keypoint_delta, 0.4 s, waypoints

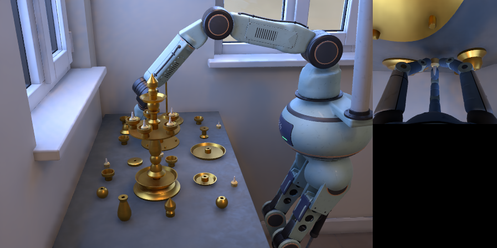R -173 616 1453, -9 80 60, -92 -30 27, 16, tips 0 -17 146, 15 9 146, -11 6 145. Base. Camera 648, 0 39 92, 100 1 0

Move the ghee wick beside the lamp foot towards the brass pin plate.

R500503499486496505513505497t500504498i497496499m501500500 B500500500
